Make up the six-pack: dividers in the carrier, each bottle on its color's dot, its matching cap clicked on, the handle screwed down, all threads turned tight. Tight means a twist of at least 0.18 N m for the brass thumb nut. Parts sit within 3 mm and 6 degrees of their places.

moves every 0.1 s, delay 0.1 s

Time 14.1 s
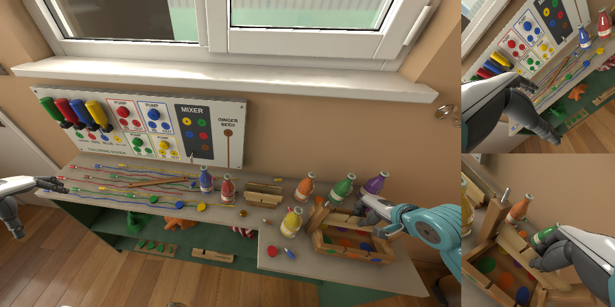C543 R595625312501600499512500599001t515539625i521556625m504555626e610590218 L381595305500600500486500401096t515512623i521394624m504394625e382585221

R499511500
R500513500
R500513500
R500512500
R500510500
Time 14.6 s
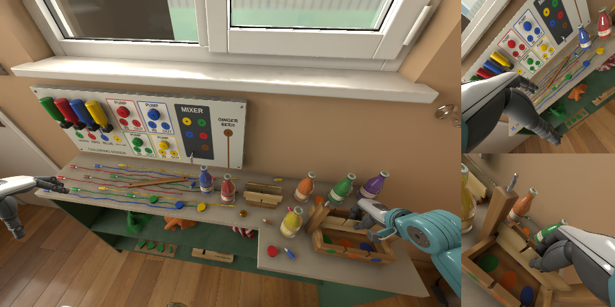C543 R595631312501600499512501599001t515539625i521556625m504555626e609591217 L381595305500600500486500401096t515512623i521394624m504394625e382585221

R500506500t500506498
R500503500
hold
hold
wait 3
R500501500501500500500
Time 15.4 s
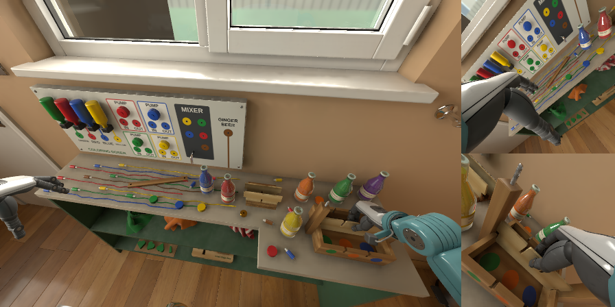C543 R595633312501600499512500599001t515539625i521556625m504555626e608592217 L381595305500600500486500401096t515512623i521394624m504394625e382585221

R500502500
R500506499501500500500
R500508499
R500507500
hold
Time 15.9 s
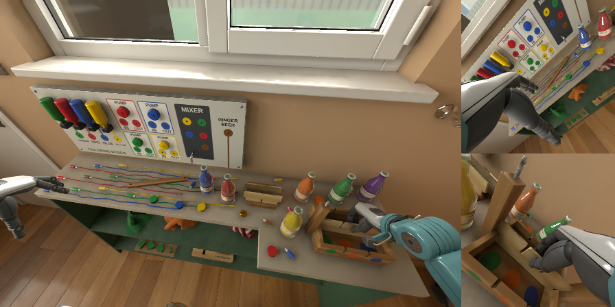C543 R595636311501600501512499599001t515539625i521556625m504555626e607593216 L381595305500600500486500401096t515512623i521394624m504394625e382585221

R500500500
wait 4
R500501500500499499500
R500503500
R501505500
R500507500
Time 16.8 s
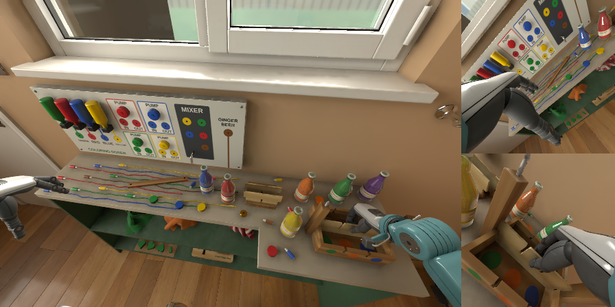C543 R595636311502600501511499599001t515539625i521556625m504555626e607593216 L381595305500600500486500401096t515512623i521394624m504394625e382585221

R500508500
R500507500
hold
hold
hold
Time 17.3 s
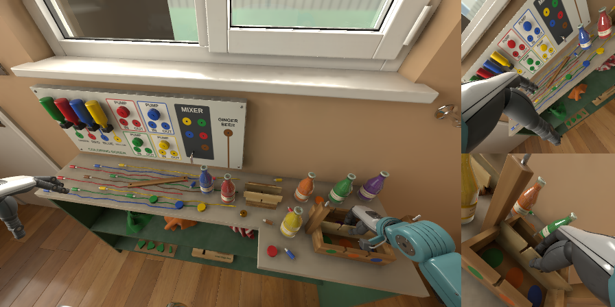C543 R595640311501600501511499599002t515539625i521556625m504555626e606594216 L381595305500600500486500401096t515512623i521394624m504394625e382585221

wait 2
Rt500503499i500498499m500499499
Rt500499500i500499500m500499500
Ri500501500m500501500
Rt500499500i500502500m500502500
Rt500498500i500503500m500503500
Rt500497500i500503500m500503500
Rt500494500i500505500m500505500
Ri500502500m500503500
Rt500497499
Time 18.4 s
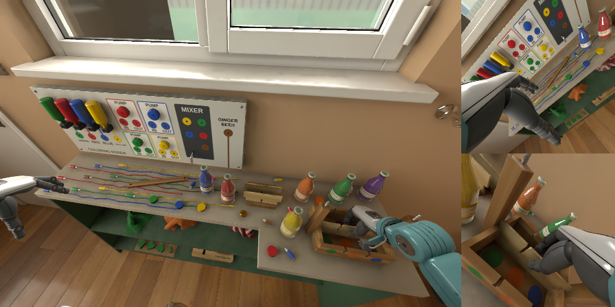C543 R595640311501600501511499599010t515535625i521560625m504559626e606594216 L381595305500600500486500401096t515512623i521394624m504394625e382585221

Rt500500499
hold
hold
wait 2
R500490500
R499479500
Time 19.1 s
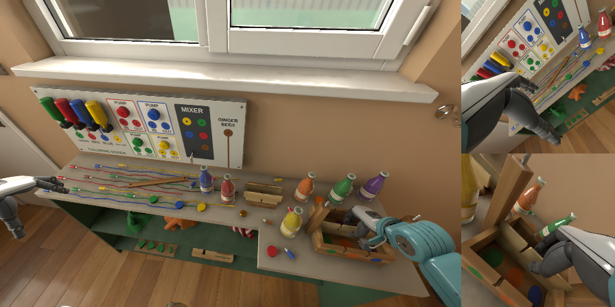C543 R595639311501600501511499599013t515533624i521561625m504561626e606594216 L381595305500600500486500401096t515512623i521394624m504394625e382585221

R497469502
R493463505
R485459510
R477459516
R470461520500501500500
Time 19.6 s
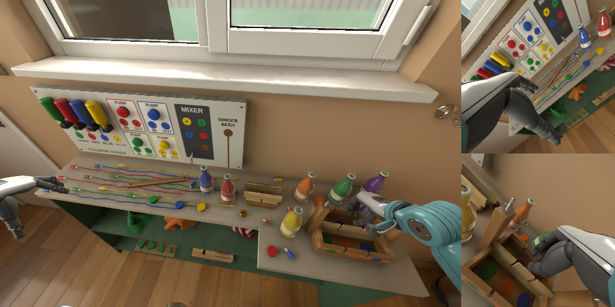C543 R591622314502600501511499599013t515533624i521561625m504561626e609591221 L381595305500600500486500401096t515512623i521394624m504394625e382585221

R467464522
R465467524500501501500
R464469525
R463471525
R462473525500501500500
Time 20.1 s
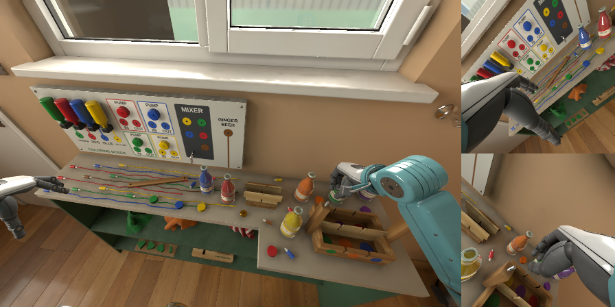C543 R573604326501600501513499599013t515533624i521561625m504561626e602593244 L381595305500600500486500401096t515512623i521394624m504394625e382585221

R460475526
R460478527500501500500
R459483528
R458491529500501501500
R458505528500501501500
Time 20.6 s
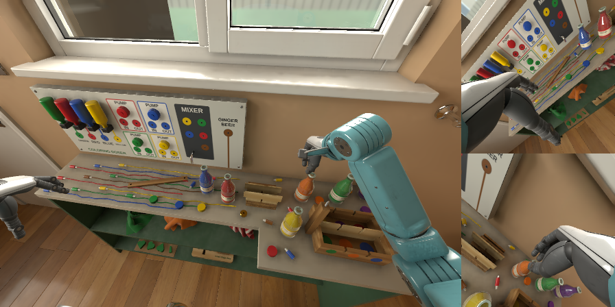C543 R553593340501600500514499599013t515533624i521561625m504561626e587588268 L381595305500600500486500401096t515512623i521394624m504394625e382585221

R462519525
R469533520e487499506
R478543515e495503499
R487550510e495510492
R491552506500501501500e493515488
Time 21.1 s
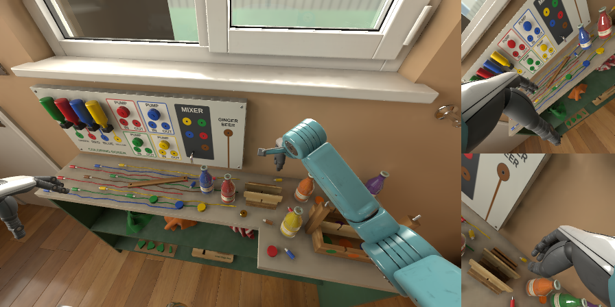C543 R537607351501600500515500599013t515533624i521561625m504561626e576586275 L381595305500600500486500401096t515512623i521394624m504394625e382585221

R495547503
R498540501
R500530500
R500522500
R500512500
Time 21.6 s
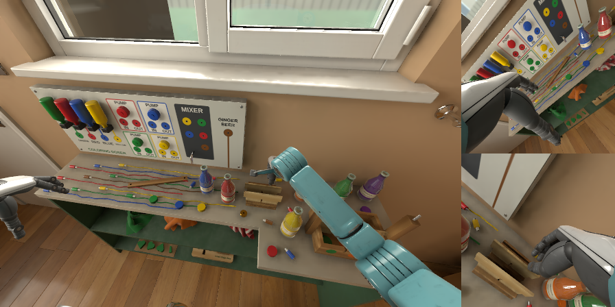C543 R534627352500600500516500599013t515533624i521561625m504561626e573592270 L381595304500600500486500401096t515512623i521394624m504394625e382585221

hold
hold
R500500500
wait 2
R500501500
R500503500
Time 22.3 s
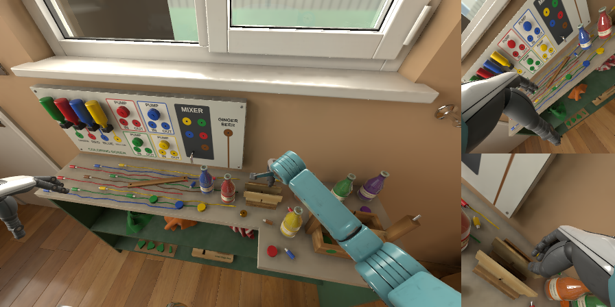C543 R535629352500600500516500599013t515533624i521561625m504561626e573593269 L381595305500600500486500401096t515512623i521394624m504394625e382585221

R500509500
R500515500
R500519500
R500519501
R500518500
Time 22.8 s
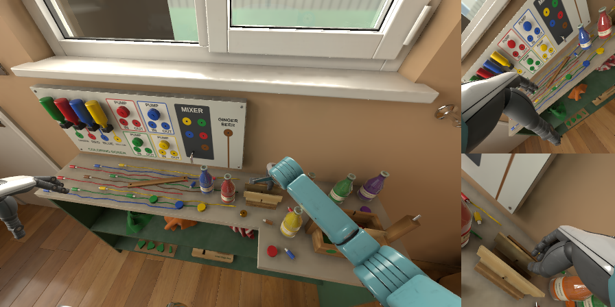C543 R534636353500600500516500599013t515533624i521561625m504561626e572594268 L381595305500600500486500401096t515512623i521394624m504394625e382585221

R501514500
R501508500
hold
hold
Rt500502500i500497500m500496499
Rt500504500i500495500m500494499
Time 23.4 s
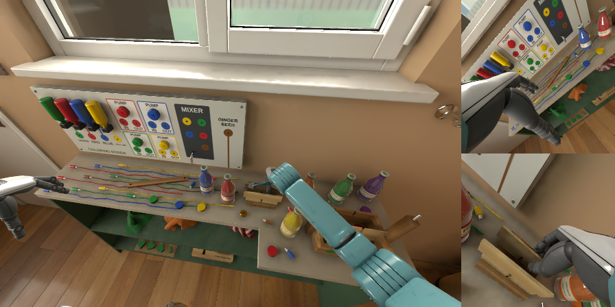C543 R535641353500600500516500599013t515533624i521561625m504561626e571596267 L381595305500600500486500401096t515512623i521394624m504394625e382585221

Rt500504500i500495500m500494500
Rt500504500i500494500m500495500
Rt500504500i500494500m500495500
Rt500500499i500497500m500499500
Rt500504499i499498499m501499499
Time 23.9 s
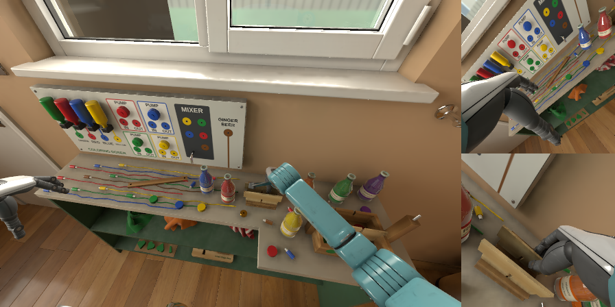C543 R535641353500600500516500599003t515536625i522554626m504554626e571596267 L381595305500600500486500401096t515512623i521394624m504394625e382585221

R500500500
Rt500506499i500498499m500498499
hold
hold
hold
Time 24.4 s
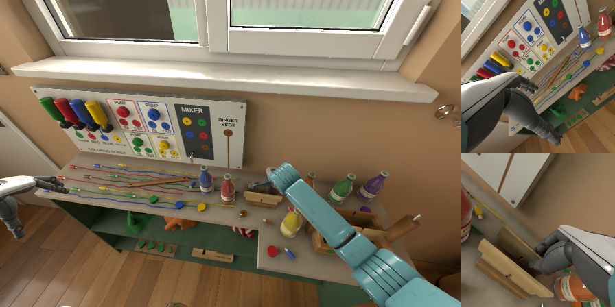C543 R535641353500600500516500599002t515537624i521554626m504554625e571596267 L381595305500600500486500401096t515512623i521394624m504394625e382585221

R500490500
R500479500
R500467500
R500460500e507490509
R500453500500499500500e507487512
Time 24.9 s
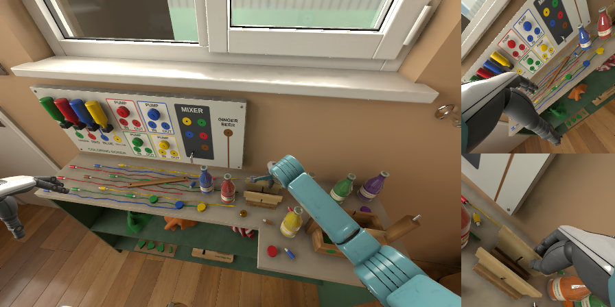C543 R535631352500600500516500599002t515537624i522554626m504554625e572594268 L381595305500600500486500401096t515512623i521394624m504394625e382585221

R500449500e505485514
R500447500500499500500e504483516
R500448500e509477520
R500454500e509476519
R500461500
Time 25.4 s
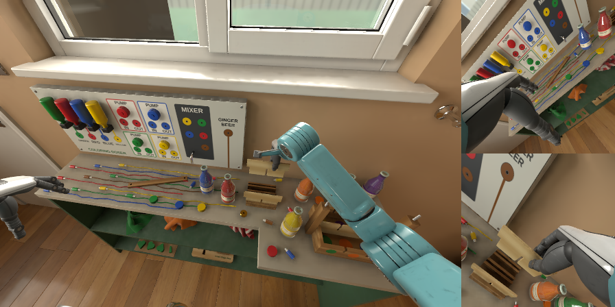C543 R535605353500600501515499599002t515537624i522554626m504554625e575586276 L381595305500600500486500401096t515512623i521394624m504394625e382585221

R500470500500499500500
R499478500
R500488500
hold
hold
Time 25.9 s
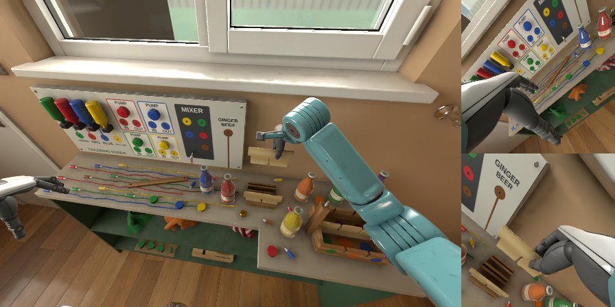C543 R535593352500600501514499599002t515537624i522554626m504554625e576579281 L381595305500600500486500401096t515512623i521394624m504394625e382585221

R500500500
hold
B499497500
B499489500
B500478500
B500466500
B500455500
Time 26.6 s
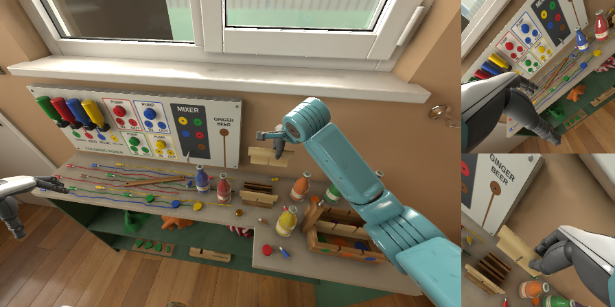C543 R535593352500600501514499599002t515537624i522554626m504554625e575579281 L382596305500600500486500401096t515512623i521394624m504394625e381585221

B500446500
B500440500
B499437500
B499436500
B500436500
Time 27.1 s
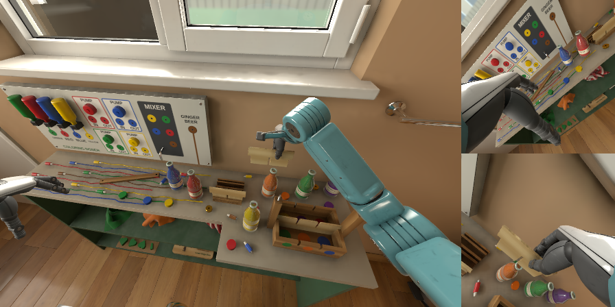C543 R535593352500600501514499599002t515537624i522554626m504554625e572579282 L381595305500600500486500401096t515512623i521394624m504394625e378585221

B500439500
B500444500
B500452500
B500461501
B500472501
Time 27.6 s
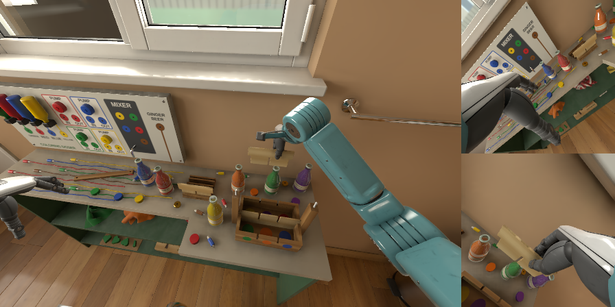C543 R535593352500600501514499599002t515537624i522554626m504554625e573579282 L381595305500600500486500401096t515512623i521394624m504394625e379585221

B500484500
hold
Rt501505499i499497499
hold
hold
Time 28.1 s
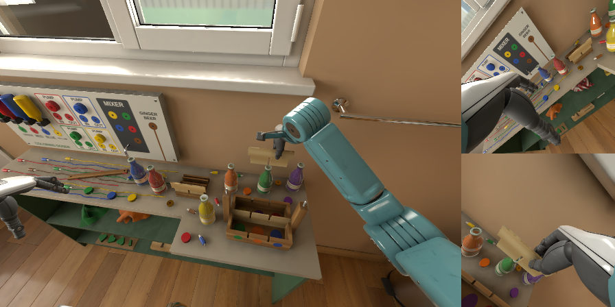C543 R535593352500600501514499599002t515537625i521554626m504554625e577579281 L381596305500600500486500401096t515512623i521394624m504394625e382585221

hold
hold
hold
R498502498500496500500
R497504496500492500500
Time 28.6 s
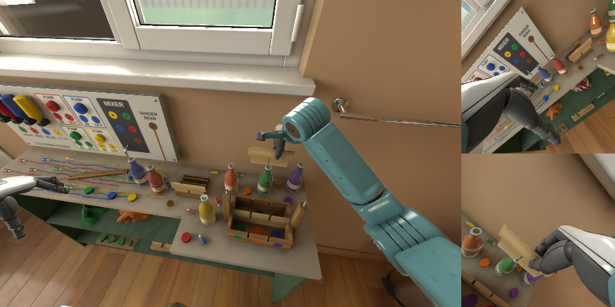C543 R535593352500600501514499599002t515537625i521554626m504554625e576579281 L381595305500600500486500401096t515512623i521394624m504394625e382585221

R495507494500488500500
R494508493500486500500
R493510491499483500500
R492510490499481501500
R492510490499480501500
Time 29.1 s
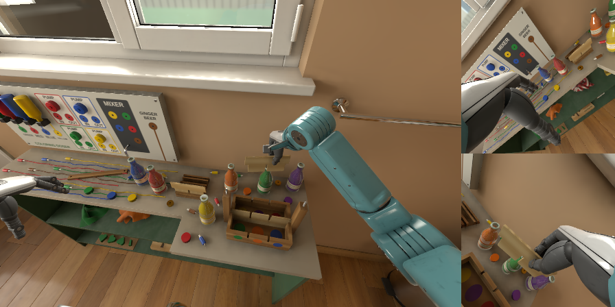C543 R532597349500600500489500599002t515537625i521554626m504554625e579581278 L381595305500600500486500401096t515512623i521394624m504394625e382585221

R492511490500480501500
R492511491500480501500
R492511491500481500500
R492511490499481500500
R491511490499481501500
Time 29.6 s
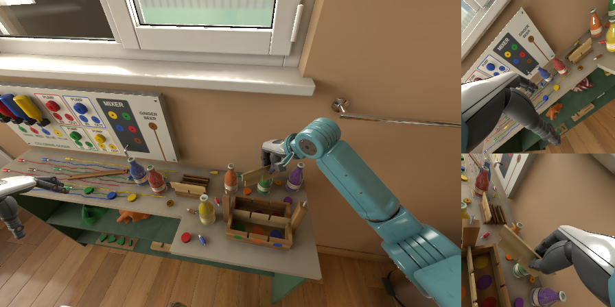C543 R527603344499600500455500589002t515537625i521554626m504554625e584584274 L381595305500600500486500401096t515512623i521394624m504394625e382585221

R492510490500480501500
R492510490500480501500
R492511490500481501500
R492511491500481501500
R492511490500480501500
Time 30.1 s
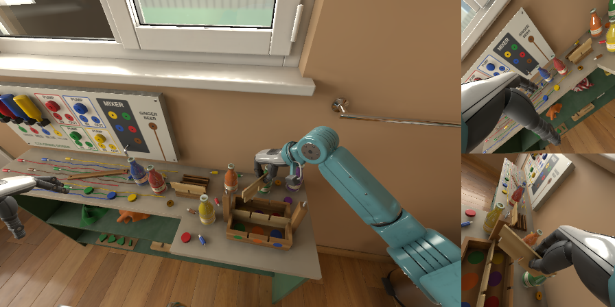C543 R523608338498600499427499568002t515537625i521554626m504554625e586584272 L381595305500600500486500401096t515512623i521394624m504394625e382585221

R492511490499480500500
R492511490499481500500
R491510491500481501500
R491510491500481501500
R492510491500481501500
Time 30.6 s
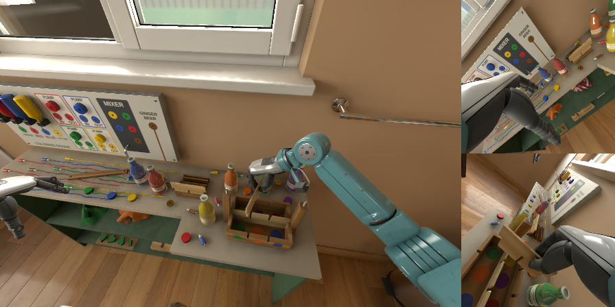C543 R519614333498600498408499539002t515537625i521554626m504554625e585584273 L381595305500600500486500401096t515512623i521394624m504394625e382585221

R493510491500483501500
R494509492500485501500
R496510495500490500500
R497511497500494500500
hold
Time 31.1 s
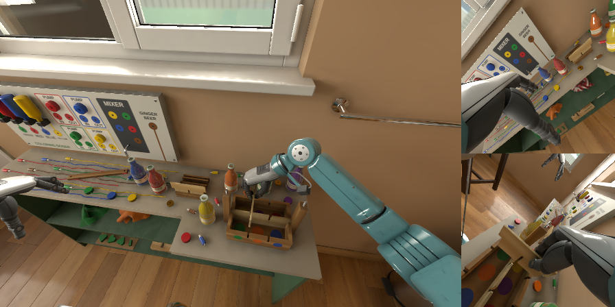C543 R516619330497600498401498515002t515537625i521554626m504554625e582585274 L381595305500600500486500401096t515512623i521394624m504394625e382585221

hold
R500500500
hold
Rt500505498m500499500
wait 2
R500502500500499500500
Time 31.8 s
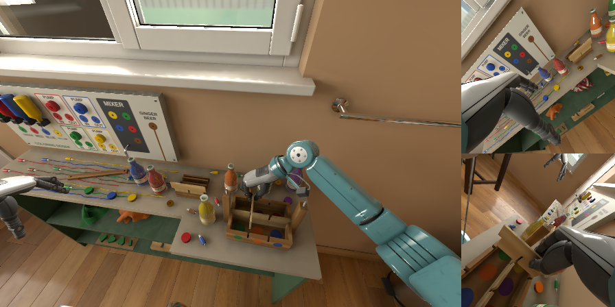C543 R515620329497600498401498513002t515538624i521554626m504554626e582585274 L381595305500600500486500401096t515512623i521394624m504394625e382585221

R500504500
R500506500
R500507500
R500508499
R500507499
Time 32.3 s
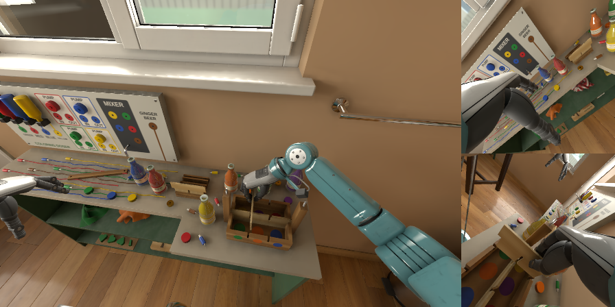C543 R515623329497600497401498512002t515538624i521554626m504554626e581586274 L381595305500600500486500401096t515512623i521394624m504394625e382585221

R500504500
hold
hold
R500500500
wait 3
R500494500
R500489500
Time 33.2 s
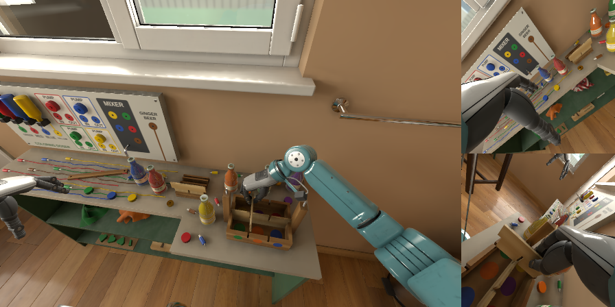C543 R515625329497600498401498512002t515538624i521554626m504554626e581586273 L381595305500600500486500401096t515512623i521394624m504394625e382585221

R500487500
R500489500
R500495500
R500500500t499504499m500497499
R500502500
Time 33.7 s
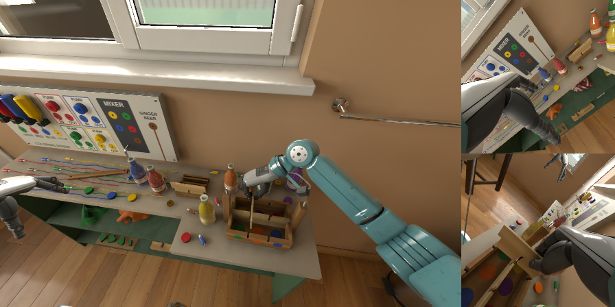C543 R515620329497600498401498513002t515538624i521554626m504554626e582585274 L381595305500600500486500401096t515512623i521394624m504394625e382585221

hold
hold
hold
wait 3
R500500500501500501500
R500500499502500502500
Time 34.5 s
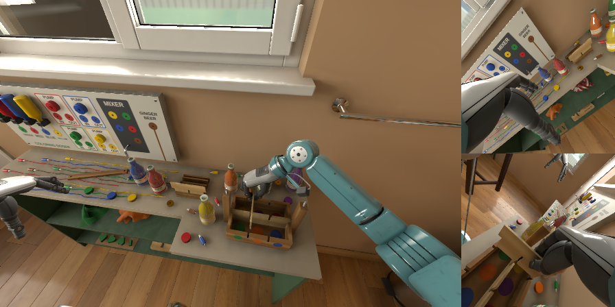C543 R515620329497600498401498512002t515537624i521554626m503553626e582585274 L381595305500600500486500401096t515512623i521394624m504394625e382585221

R500500499502500503500
R500500499501500503500
hold
hold
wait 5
R500502500501501500500
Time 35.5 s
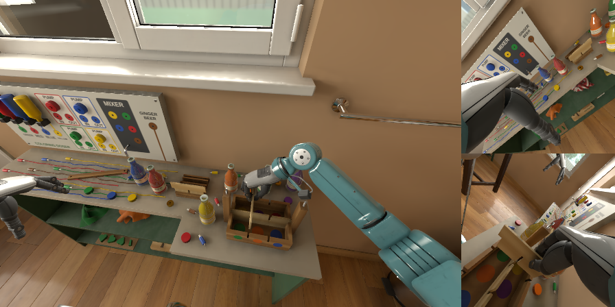C543 R515620329493600500401493512002t515537624i521554626m503553626e583586272 L381595305500600500486500401096t515512623i521394624m504394625e382585221

R501504500
R501506500
R500508500
R500508500
R500507500
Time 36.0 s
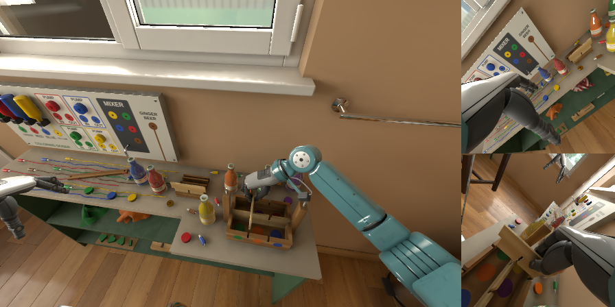C543 R515622329493600501401493513002t515537624i521554626m503553626e583587272 L381595305500600500486500401096t515512623i521394624m504394625e382585221

R500504500
hold
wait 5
R500501500
R499503499
R499506499
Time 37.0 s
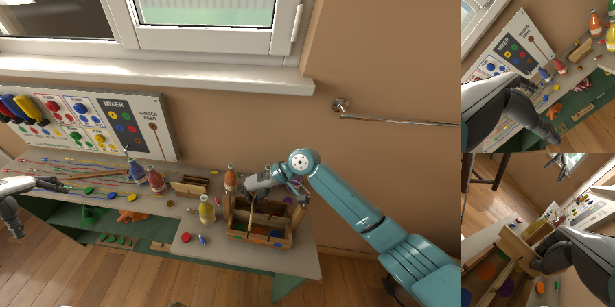C543 R515624329493600501401493513002t515537624i521554626m503553626e583588271 L381595305500600500486500401096t515512623i521394624m504394625e382585221

R500508500
R500509500
R500508500
R500505500500500501500
hold
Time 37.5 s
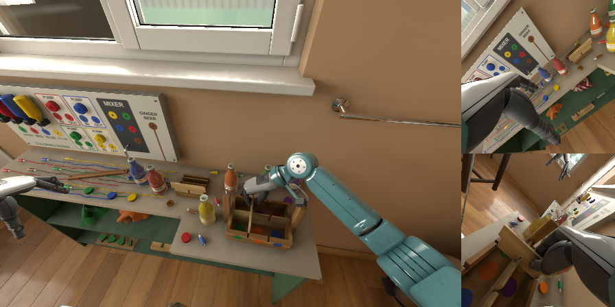C543 R515628329493600501401493513002t515537624i521554626m503553626e582589270 L381595305500600500486500401096t515512623i521394624m504394625e382585221

hold
hold
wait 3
R500501500499500499500
R500503500
R500506500t501505499i500497499
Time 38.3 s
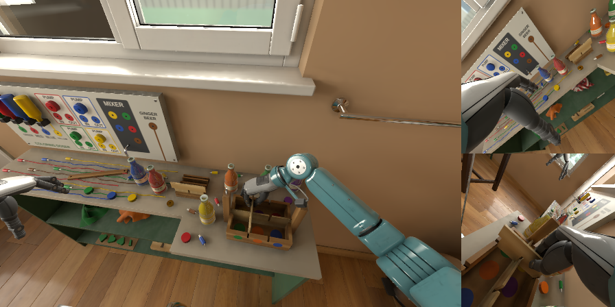C543 R515629329493600500401493513002t515537624i521554626m503553626e582589270 L381595305500600500486500401096t515512623i521394624m504394625e382585221

R500508500
R500508500
R500507500
R500504500
hold
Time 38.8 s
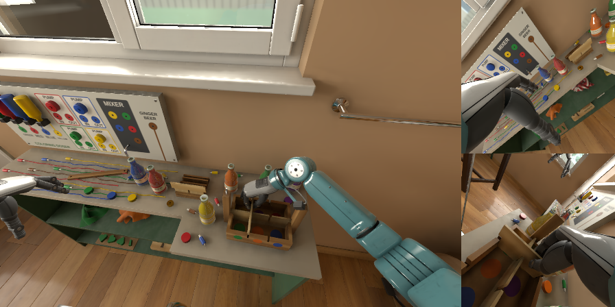C543 R515633329493600500401494513001t515537625i521554626m503553626e581590270 L381595305500600500486500401096t515512623i521394624m504394625e382585221

R500500500
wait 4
R500501501500499500500
R500503501499499499500
R500507501499499499500
R500510500
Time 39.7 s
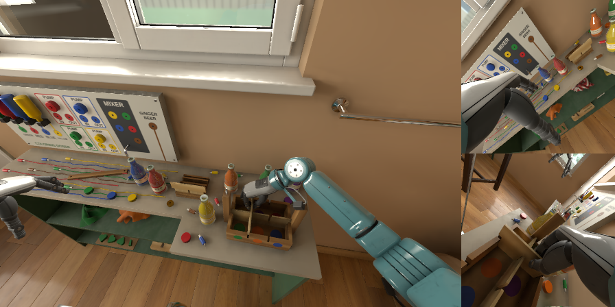C543 R515633329494600499401494512001t515537625i521554626m503553626e580590270 L381595305500600500486500401096t515512623i521394624m504394625e382585221

hold
hold
R500501499
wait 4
R500496500
R500491500
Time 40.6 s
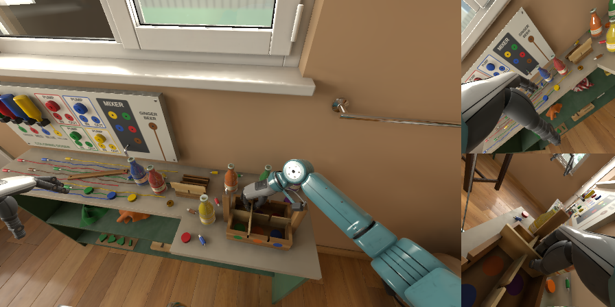C543 R515636329494600499401494512001t515537625i521554626m503553626e580590270 L381595305500600500486500401096t515512623i521394624m504394625e382585221

R500489500
R500491500
hold
R500501500
hold
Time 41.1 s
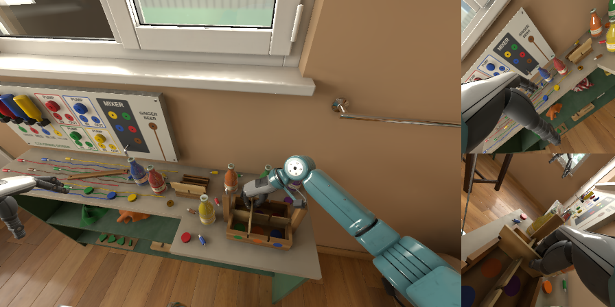C543 R515632329494600499401495512001t515537625i521554626m503553626e580589270 L381595305500600500486500401096t515512623i521394624m504394625e382585221

R500502500
hold
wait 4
R499501500501500500500
R499502500
R499505500501500499500
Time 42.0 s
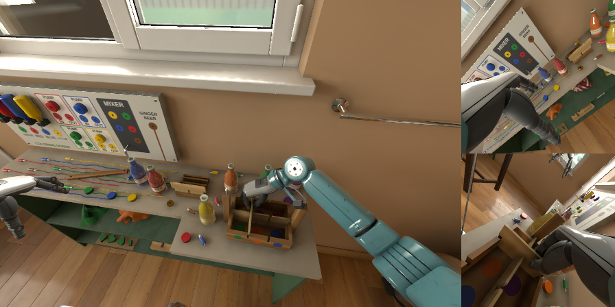C543 R515633329494600499401494512001t515537625i521554626m503553626e580589270 L381595305500600500486500401096t515512623i521394624m504394625e382585221

R500506500
R500506500
R500505500
R499503500
hold
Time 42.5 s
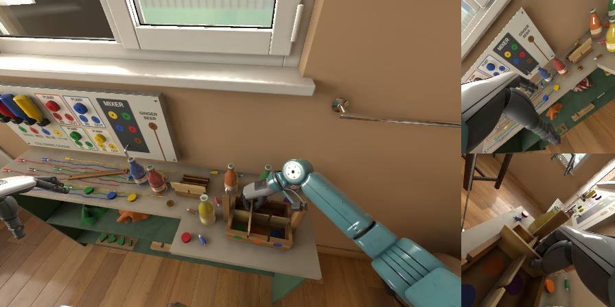C543 R515636329495600500401495512002t515537625i521554626m503553626e580590270 L381595305500600500486500401096t515512623i521394624m504394625e382585221

R500500500
hold
R500500500
hold
hold
R500502500
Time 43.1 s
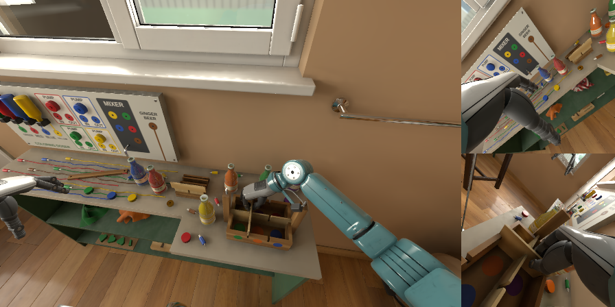C543 R515636329495600500401495512002t515537625i521554626m503553626e580590270 L381595305500600500486500401096t515512623i521394624m504394625e382585221

R500503500501500500500
R500506499
R500507499
R500508500
R500507501
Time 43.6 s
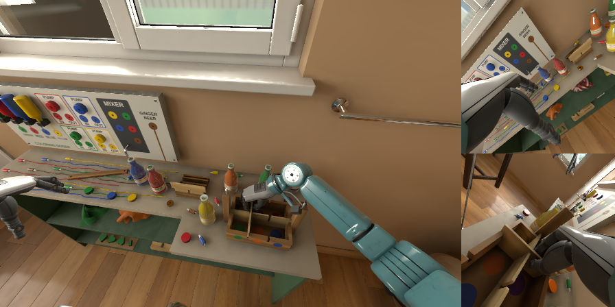C543 R515639329495600501401495512002t515537625i521554626m503553626e579591269 L381595305500600500486500401096t515512623i521394624m504394625e382585221

R500504500
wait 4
R500501500t500502499i500499499m500499499
Rt501500500i500499500m500499500
Rt500499500i500501500m500501500
Rt500498500i500502500m500502500
Rt500498500i500503500m500503500
